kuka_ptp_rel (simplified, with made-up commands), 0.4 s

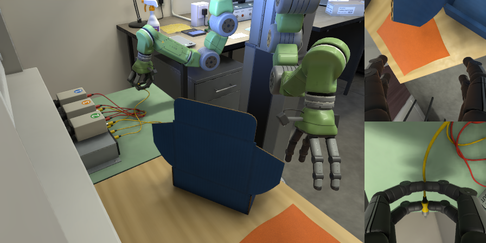R joints 14 -16 29 110 117 143 94, 418 -313 70, 18 -16 -97, 96 23 14, 0, tips 19 -6 129, 18 5 129, -18 10 128, -18 -11 128. L joints 50 -24 67 86 125 141 134, 350 519 175, 22 26 -94, -48 -81 -34, 126, tips 18 74 147, 18 -74 147, -18 -74 147, -18 74 147. Torso joints 670. Base. Camera 838 744 619, -44 -71 -55, -84 54 -2

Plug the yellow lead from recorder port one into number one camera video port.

R: PTP_REL {A1 -7.00, A2 4.25, A3 15.64, A4 -20.89, A5 -17.00, A6 10.55, A7 -34.01}
